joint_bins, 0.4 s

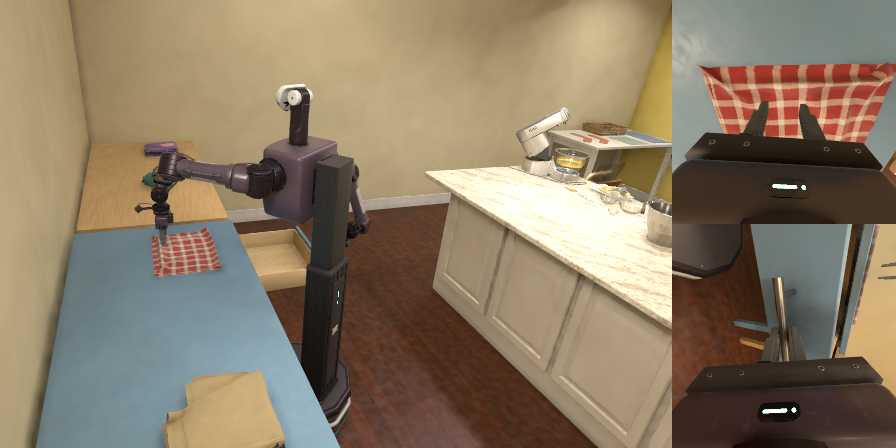R joints -6 63 -106 60 73 36 -22, 135 -378 710, 56 66 -50, 32 38 87, 12. L joints 96 24 -123 70 -62 15 1, 579 189 892, 0 0 -100, 68 -74 0, 44. Torso joints 780. Base. Camera -807 1471 1846, 38 -82 -42, -89 -45 8

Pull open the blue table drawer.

123 126 131 122 133 130 132 0 128 128 128 128 128 128 128 101 128 128 128 128
